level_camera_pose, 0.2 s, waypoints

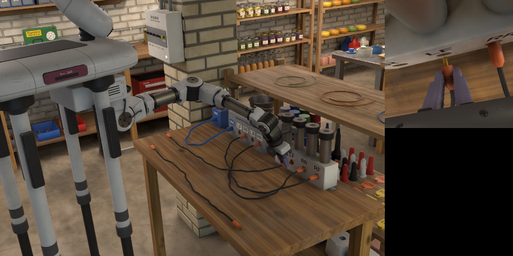R 332 806 1537, 36 91 21, 45 3 -89, 15. Base. Camera 858, -2 38 93, 100 6 0
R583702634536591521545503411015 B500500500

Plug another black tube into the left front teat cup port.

R585702635536591521545503411000
